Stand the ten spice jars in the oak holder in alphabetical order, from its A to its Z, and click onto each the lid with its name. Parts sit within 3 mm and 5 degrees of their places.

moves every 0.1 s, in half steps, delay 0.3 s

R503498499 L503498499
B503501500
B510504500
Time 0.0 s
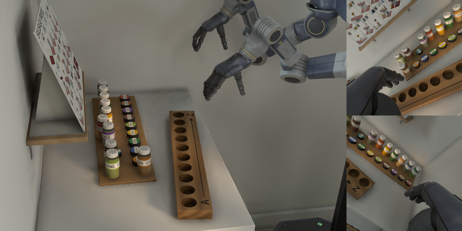C528 R540664699500600500402500482096t515488623i521606624m504606625r487607622l472604602e594678731 L543663594500600500598500518096t515512623i521394624m504394625r487393622l472396602e609659640

B520508500
L497504492 B530512500
B539516500
B545518500
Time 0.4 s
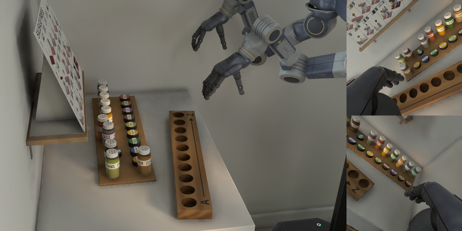C528 R537663698500600500402500482096t515488623i521606624m504606625r487607622l472604602e590678729 L540662592500600499598500518096t515512623i521394624m504394625r487393622l472396602e605659637

B549520500
B551520500
B552520500
B549519500
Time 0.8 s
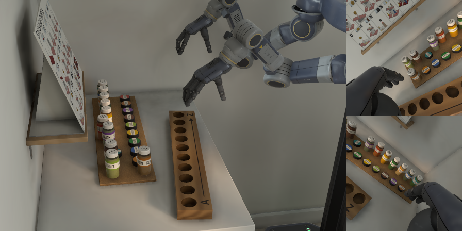C528 R519664686501600500402501482096t515488623i521606624m504606625r487607622l472604602e572678718 L522663580500600500598500518096t515512623i521394624m504394625r487393622l472396602e588659626

B545518500
B539516500
B531513500
B522509500
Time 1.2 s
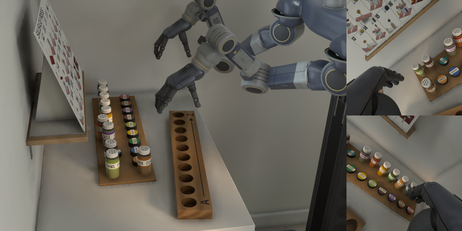C528 R499664674501600500402501482096t515488623i521606624m504606625r487607622l472604602e553678706 L502663568501600500598500518096t515512623i521394624m504394625r487393622l472396602e568659614

B512505500
hold
hold
hold
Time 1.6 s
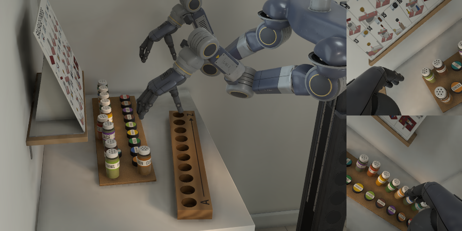C528 R489664667501600500402501482096t515488623i521606624m504606625r487607622l472604602e543678700 L492663562501600500598499518096t515512623i521394624m504394625r487393622l472396602e559659608

hold
hold
hold
hold
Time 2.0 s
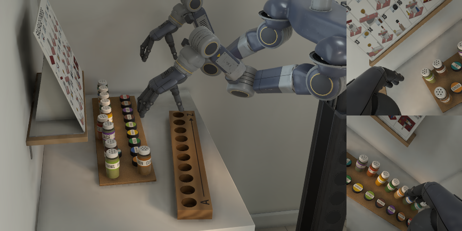C528 R491663668500600500402500482096t515488623i521606624m504606625r487607622l472604602e544678700 L494662563500600500598500518096t515512623i521394624m504394625r487393622l472396602e559659608

hold
hold
hold
hold
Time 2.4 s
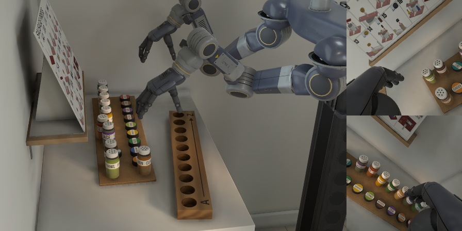C528 R490664668500600500402500482096t515488623i521606624m504606625r487607622l472604602e543678700 L493663562500600500598500518096t515512623i521394624m504394625r487393622l472396602e559659608

Li501500500r500507501l500501501
Li502500500m501500500r500533498l502518507
Lm502500500r502561474l505549500
Li502500500r502555453l507562474
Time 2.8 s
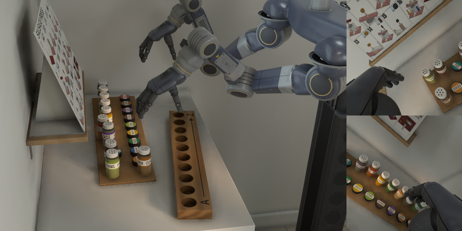C528 R490664668500600500402500482096t515488623i521606624m504606625r487607622l472604602e543678700 L493663562500600500598500518096t515512623i521394624m504394625r488395622l472396602e559659608

Lr504530452l505543454
Lr502505472
Lr500501489l501500480
Lr500500495
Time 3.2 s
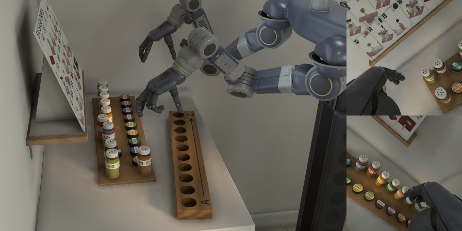C528 R490663668500600500402500482096t515488623i521606624m504606625r487607622l472604602e543678700 L493663562500600500598500518096t515512623i524395624m506394625r490459579l478461581e559659608

Ll501500496
Ri501500500r500494501l500499500 Ll500500498
Ri502500500m501500500r500467498l502482507
Rm502500500r502438474l505451500
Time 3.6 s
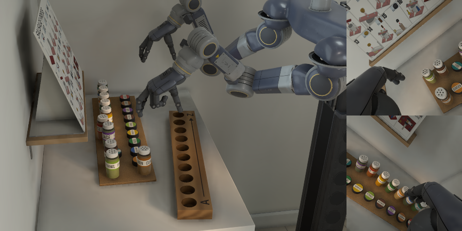C528 R490663668500600500402500482096t515488623i521606624m504606625r487607622l472604602e543678700 L493663562500600500598500518096t515512623i524395624m506394625r490460567l479461561e559659608

Ri502500500m502500500r502445453l507438474
Rr503470452l505457455
Rl503484459
Rl500499480
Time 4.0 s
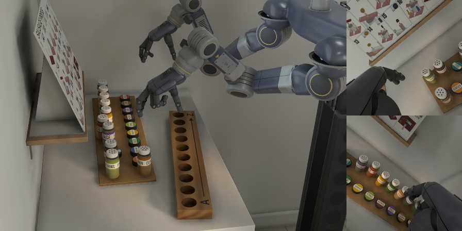C528 R490663668500600500402500482096t515488623i523605624m506606625r489546597l476554601e543678700 L493663562500600500598500518096t515512623i524395624m506394625r490460566l479461560e559659608

hold
Rr500500498l501500498
Rl501501499 L498494495500500504500
Rr500500498 L491482492499500508500e491508485
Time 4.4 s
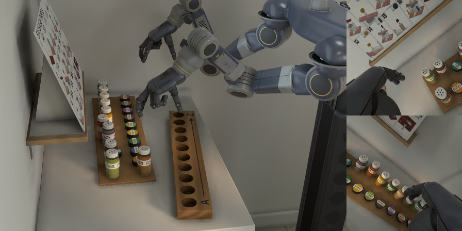C528 R490663668500600500402500482096t515488623i524605624m506606625r490539570l478538561e543678700 L493663562500600500598500518096t515512623i524395624m506394625r490460566l479461560e559659608

Rr500500498 L484472491498500514500e487514475
L476462490498500519500e485522470
L472452490497500523500e479522458
Rr500501499 L470448494495504526500e478528449
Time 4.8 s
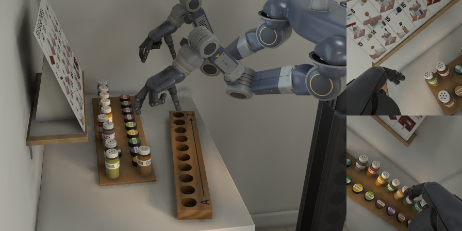C528 R490663668500600500402500482096t515488623i524605624m506606625r490540568l479539560e543678700 L490659561494600499598506518096t515512623i524395624m506394625r490460566l479461560e558660605

L470446500495508528500e479532441
L470450509495510526500e483534434
L472460519494514524500e485536428
L477474527494518519500e490538422
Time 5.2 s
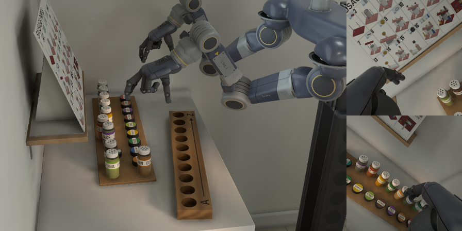C528 R490664668500600500402500482096t515488623i524605624m506606625r490540566l479539560e543678700 L482648560476597496596525514096t515512623i524395624m506394625r490460566l479461560e553666595

L485496530493522510500e494538417
L495524528493522501500e502538414
L503552523493520491500e510540411
L510570517496520485500e517536414
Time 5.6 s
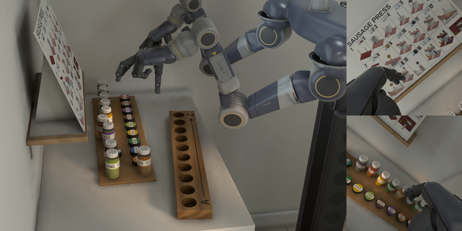C528 R490663668500600500402500482096t515488623i524605624m506606625r490540566l479539560e543678700 L476643566463593495593537501096t515512623i524395624m506394625r490460566l479461560e550674578

L517582516498520480500e523534421
L526590515499518476500e526530429
L531590513500514474500e527526437
L535584510502512475500e527522446
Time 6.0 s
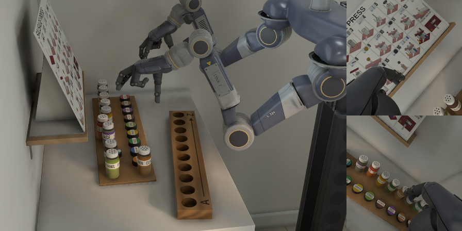C528 R490663668500600500402500482096t515488623i524605624m506606625r490540566l479539560e544678700 L478657571472596496595527485096t515512623i524395624m506394625r490460566l479461560e553682560

L535576509504512476500e527518457
L532564507503510477500e523512466
L528548505503506484500e517508475
L521532502503504488500e512508483
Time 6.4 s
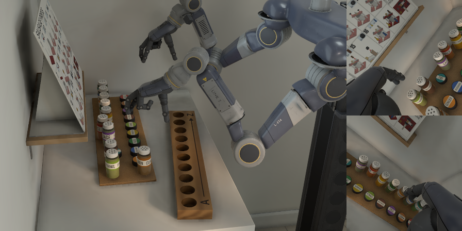C528 R490663668500600500402500482096t515488623i524605624m506606625r490540566l479539560e543678700 L486676574490600498596509475096t515512623i524395624m506394625r490460566l479461560e560687548

L513516501e504502491
L504504500501500498500
hold
hold
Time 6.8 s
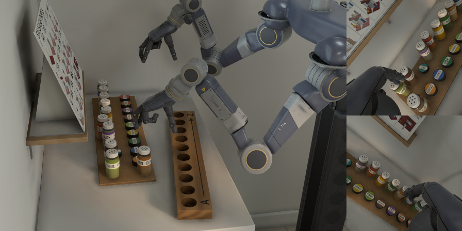C528 R490663668500600500402500482096t515488623i524605624m506606625r490540566l479539560e543678700 L490684575500600500596500472096t515512623i524395624m506394625r490460566l479461560e563689544

hold
hold
L504498500
L505498498
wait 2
R485510500500498500500t500502501i500497501m500498500e505498509 L499502497t500498501i500503501m500502500
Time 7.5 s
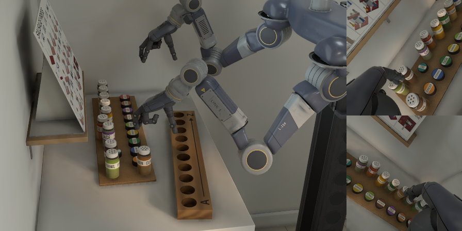C528 R490663668500600500402500482096t515488623i524605624m506606625r490540566l479539560e543678700 L490684575500600500596500472096t515512623i524395624m506394625r490460566l479461560e563689544

R465522500500496500500t500510501i500487501m500490500e510496517 L494506498t500490501i500513501m500510500
R446534503500492500500t500511501i500486501m500488500e509500510 L493512497t500489501i500514501m500512500
R434542502500486500500t500514501i500489500m500488500 L490516498t500486501i500511500m500512500
R423548502499482502500t500512500i500490500m500488500 L486518496t500488500i500510500m500512500
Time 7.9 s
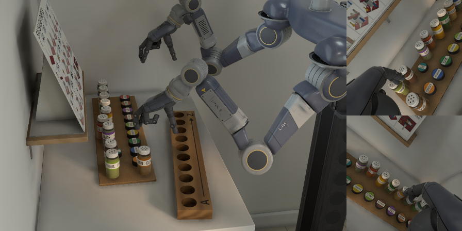C528 R487665668501600500402501481096t515489623i524604625m506605625r490540566l479539560e545678702 L490685575500600500596500472096t515511623i524396625m506395625r490460566l479461560e563689544

R416552503499478502500t500511500i500496500m500489500 L486518496t500489500i500504500m500511500
R412556504501474503500t500505500i500496500m500495500 L486518496t500495500i500504500m500505500
R410556503501470503500t500501500i500501500m501500500 L486518496t500499500i500499500m501500500
R414554502499472502500t500508500i500495500m500497500r500500499l500500499 L484518496t500492500i500505500m500503500r500500499l500500499
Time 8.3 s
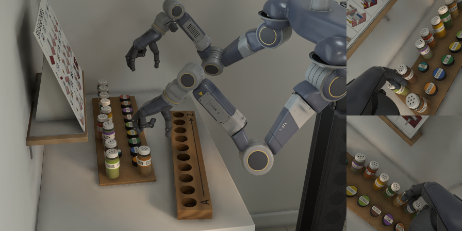C528 R472675669501600500404501470067t515506625i524587626m506589625r490540566l479539560e544678700 L487688574500600500596500472067t515494625i524413626m506411625r490460566l479461560e564690544

R419550502499476502500t500502500i500498500m500497500 L487518495t500498500i500502500m500503500l501500500
R428544502500480504500t500508500i500496500m500495500 L489514495t500492500i500504500m500505500
R438538502500484504500t500498500i500500499m500499500 L491512496t500502500i500500499m500501500l500500501
R454528500501490503500l500500501 L494508498m500499500
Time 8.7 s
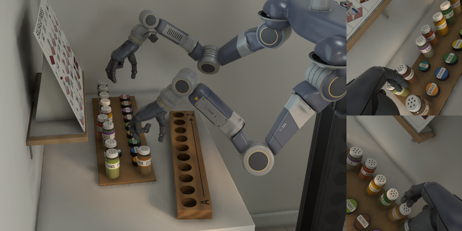C528 R452687670501600500413501452057t515512625i524584626m506584625r490540566l479539559e538673697 L483693574500600500596500472057t515488625i524416626m506416625r490460566l479461559e564690544

R470516498499494502500i500501500m500501500r500500501 L498506499i500499500
R486506498 Lm500499500
L503500499
hold
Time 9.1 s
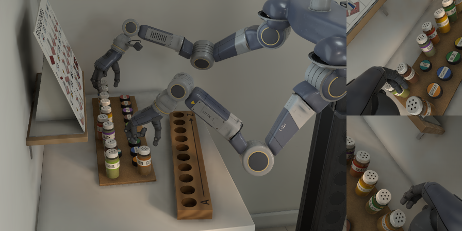C528 R440695671501600500418501443055t515512625i524583625m506582625r490540566l479539559e532667693 L481695573500600500596500472055t515488625i524417625m506418625r490460566l478461560e564690544

hold
hold
hold
R503496497
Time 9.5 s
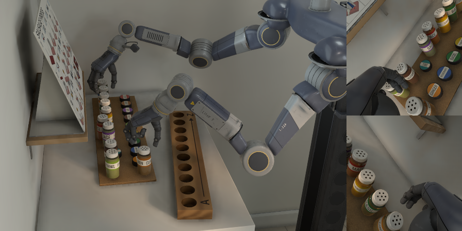C528 R438696671500600500418500442056t515511625i524583625m506582625r490540566l478539560e532667692 L481696573500600500596500472057t515489625i524417625m506417625r490460566l478461560e564691544

hold
R505496498
hold
hold
hold
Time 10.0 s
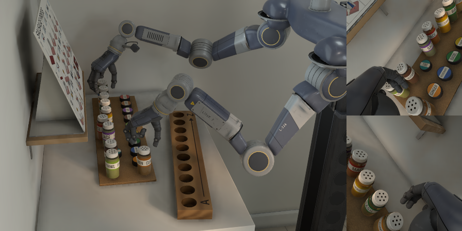C528 R438695671500600500418500442056t515511625i524583625m506582625r490540566l478539560e532667692 L481696573500600500596500472057t515489625i524417625m506417625r490460566l478461560e564691544

R500520500t500505500i500495500m500495500 L501518498t500495500i500505500m500505500
R497540501 L501538498
R498548499t500505500i500495500m500495500 L501548498i500505500m500505500
R501544498t500504500i500495500m500495500 L501544498t500496500i500505500m500505500
R503532497t500504500i500495500m500495500 L503532497t500496500i500505500m500505500
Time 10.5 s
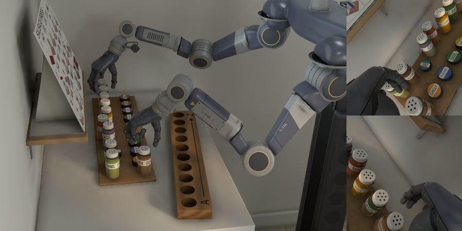C528 R438699671500600500418500442052t515513625i524581626m506580625r490540566l478539560e532668692 L481699573500600500596500472052t515487625i524419625m506419625r490460566l478461560e566692545

R504520500t500504500i500495500m500495500 L503520497t500496500i500505500m500505500
R504508500t500504500i500495500m500495500 L503508499t500496500i500505500m500505500
Rt499500500i500495500m500499500 L503502499t499500500i500506500m500505500
Rt500507499m500497499r500500499l501500499 Lt500492498i499504499m500503499l501500499
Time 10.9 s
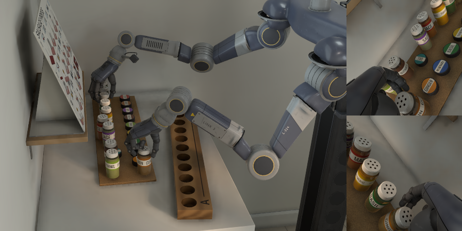C528 R438707671500600500418500442041t515518625i524574626m506574625r490540567l478539560e533671690 L481707573500600500596500472041t515482625i524426626m506426625r490460566l478461560e570695545

R503496499t502523494i499490497m500490496r500500497l501500498 L503498499t502475493i499510497m500509496r500500498l501500497
R503482499t504537487i498484495m499483493l501500497 L503484499t504461486i498516495m500515493r500500497
R504464500t503529491i498487496m499486495r500500497 L503468499t504460485i498519494m499518493r500500497l501500497
R519448502t502529491i498485496m500485495r500500497l501500497 L507462494t504461485i497521494m499520493r500500497l501500497
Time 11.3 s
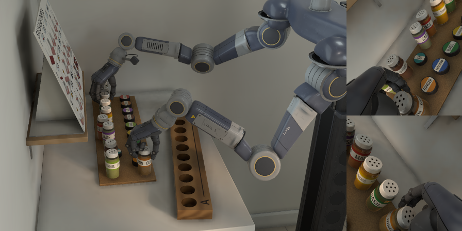C528 R438708671500600500418500442037t515519625i524571626m506572625r490540566l479539560e533671690 L481708573500600500596500472037t515481624i524429625m506429625r490460566l479461559e570695545

R539440501r500500497 L514466488r500500497
R558442486t502531490i498484496m500484495r500500497l500500498 L520470483500502500500r500500497l500500498
R571450465500502500500t503534488i497482495m499482494r500500497l500500498 L524474480t505461485r500500497l500500498
R578462444t504538486i497480494m499480493l500500498 L528478475500502500500
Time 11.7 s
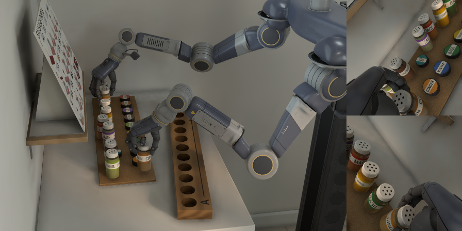C528 R440700671500600500418500442035t515522624i524571625m506572625r490540562l479539556e534671693 L481702572500600500596500472035t515478624i524428625m506429625r490460562l479461555e568693545

R583472429501502498500t504540484i497479494m499479492r500501497l500501498e525534498 L530482471500502500500r500499498l500499498
R582482420501502498500l500501498e521532492 L533484468500504500500
R577490416501504498500m500480492e519530482 L536486467
R574496412499504497500e515528476 L539488464501504498500r499499499l500499499
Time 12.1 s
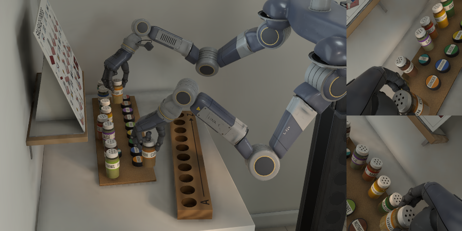C528 R455690663499600500418499443034t515522624i524571625m506571625r490540559l479540553e541679694 L486697568500600500596500471035t515478624i524428625m506429625r490460559l479461553e569694542

R573498411498504499500r500501499l500501499 L541490465501506498500
R570502412500504500500 L541494465500506500500
R568504412501506498500 L540494463500506500500r500499499l500499499
R568506412501506498500r499502499 L540496463500506500500
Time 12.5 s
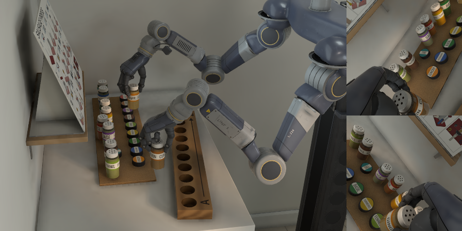C528 R471689645500600500416500446034t515522624i523571625m506571625r490541557l478541552e545686690 L494694560500600500595500468035t515478624i524428625m506429625r490459557l478459552e573696540

R566506411500504500500 L538498466
R566508411500504500500 L536498467500504500500
R566508411e491504459 L535498469
R564508410498502499500e489500459 L531498472500504500500
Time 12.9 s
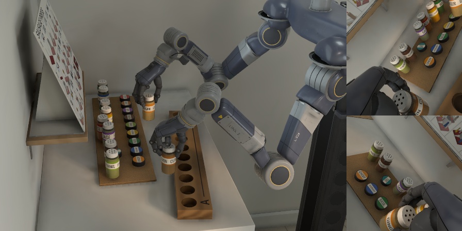C528 R486690625500600500414500450034t515522624i524571625m506571625r490542556l478541551e546690681 L502693552500600500593500464035t515478624i524428625m506429625r490458556l478458551e579698538

R564508412498502499500e487498453 L530500476
R563508414500502500500e490496448 L526500479498502499500
R558508420500502500500e490494448 L520500483
R547506435 L516500487501502498500
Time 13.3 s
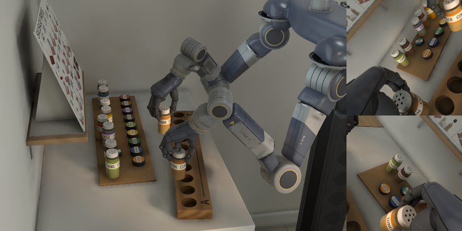C528 R499692605500600500412500452034t515522624i524571625m506571625r490543556l478542551e544691672 L509693546499600500592501461035t515478624i524428625m506429625r490458556l478458551e582700537

R534504456 L511500494
R518502479 L505498498
hold
R502500501
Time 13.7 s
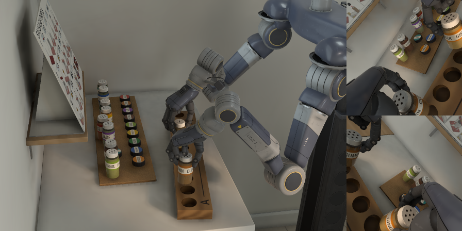C528 R510693589500600500412500453034t515522624i524571625m506571625r490543556l478542551e542690662 L513694542500600500592500460035t515478624i524428625m506429625r490458556l478458551e584700536

hold
hold
hold
R502498505
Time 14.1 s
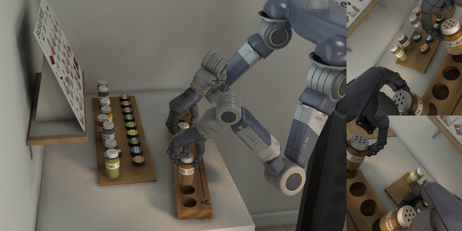C528 R511694587500600500412500453034t515522624i524571625m506571625r490543556l478542551e542690662 L513694542500600500592500460035t515478624i524428625m506429625r490458556l478458551e584700536

L503500503
hold
R501500503 L501498503
hold
hold
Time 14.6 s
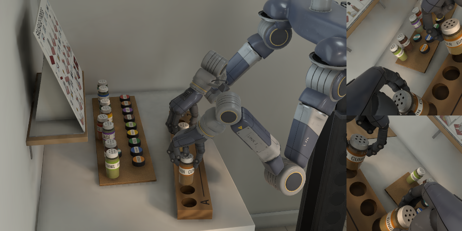C528 R511694587500600500412500452034t515522624i524571625m506571625r490543556l478542551e542690662 L513694542501600500592500460035t515478624i524428625m506429625r490458556l478458551e584700536

R508512501499502502500 L507512503499500502500
R513526499 L511528505
R511530500 L509534504
R504532502 L506532502
R501534503 L501532503
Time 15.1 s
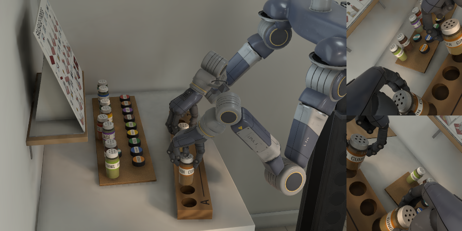C528 R512696587500600500412500453034t515522624i524571625m506571625r490543556l478542551e544692663 L514696542500600500592500460035t515478624i524428625m506429625r490458556l478458551e587702538

R499534502 L501534503
R502528501 L502530501
R504520502 L502522501
R504510502
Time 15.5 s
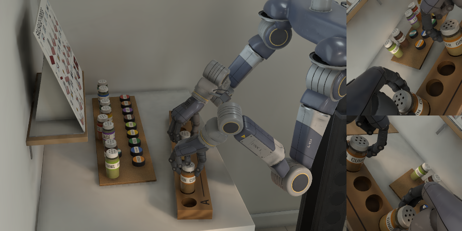C528 R513704587500600500412499453034t515522624i524571625m506571625r490543556l478542551e549696665 L514704542500600500592500460035t515478624i524428625m506429625r490458556l478458551e592705542

R502504501
L502502501
hold
Rt502531490i498484496m500484495 Lt503470491i498516496m500515495r500499500
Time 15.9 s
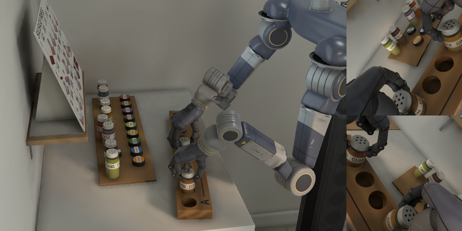C528 R513708587499600500412499453034t515522624i524571625m506571625r490543556l478542551e551697666 L514707542500600500592500460035t515478624i524428625m506429625r490458556l478458551e594705543

R502498501t500511498i499494499m500494499 L502500501t501489498i499506499m500505499
R502496501t500499500i500501500m500501500 L502498501t500501500i500499500m500499500r500501500
R502496501t500498500i500502500m500502500 L502496501t500502500i500498500m500498500r500501500
R502492501t500498500i500503500m500503500 L502492501t500503500i500497500m500497500
R501476503t500497500i500504500m500504500e481486498 L504476502t500503500i500496500m500496500
R500460504t500489500i500511500m500511500r500498504l500499504 L503460503t500510500i500490500m500490500r500500503l500502504
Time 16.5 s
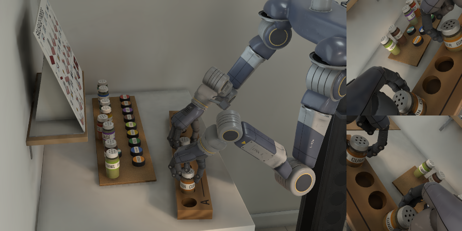C528 R513707587500600500412499453038t515520625i524573626m506573626r490543556l478542551e551697665 L514707542500600500592500460038t515481624i524427625m506427625r490458556l478458551e593705543

R486458518t500491500i500508500m500508500r500499504l500499503 L501454507t500508500i500493500m500492500r500501503l500501503
R469464532500498500500t500495500r500498507l501498506 L498456514t500505500r500501507l501502506
R451472549l501500503 L485460524500498500500i500499500m501499500l501501503
R438476558500498500500r500500504l500500503 L470466535l500500503
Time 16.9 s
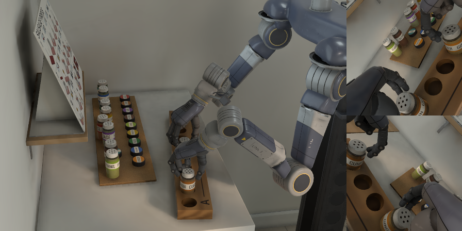C528 R513702588499600500412499453053t515513625i524581626m506581626r490542558l478541553e547694665 L514701542500600500592500460052t515487624i524420625m506420625r490459558l478459553e589703540

R425482564500496500500r500500502l500500502 L451474544500496500500r500500502l500500502
R417486567500496500500r500500502 L436482549t500499500r500500502
R414490568500496500500e485482539 L425488553500496500500r500500502e447470497
R414492568500494500500r500500501l501500501 L420492555500494500500l500500501
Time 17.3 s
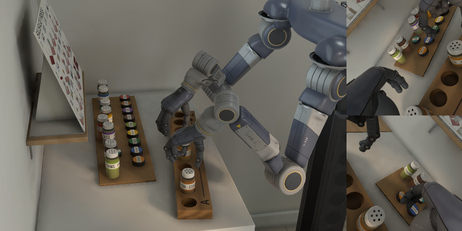C528 R501696598500600500412499452058t515510625i524583626m506583626r490541564l478540557e544691671 L510694548500600500592500461058t515490624i524418625m506417625r490460564l478460557e581699538

R414496568500494500500r500500501 L413498556499492502500
R415498566499494502500l501499501 L408502557501492503500
R413500565499494502500 L408506557501494503500l501500501
R412502564502494501500 L409508555499494502500
